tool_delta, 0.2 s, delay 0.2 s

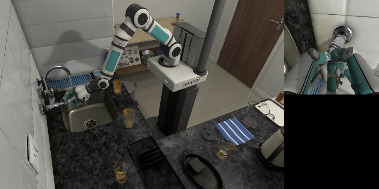R -410 788 817, -86 45 -22, -47 -56 68, 8, tips 0 -9 145, 11 -6 145, 5 12 146, -8 10 145, -10 -10 146. Base. Camera 1804, 3 66 75, 100 -5 0

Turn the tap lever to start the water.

R501489505472493445505t499518487i477515481m487471476r517476480l527517477 B500500500
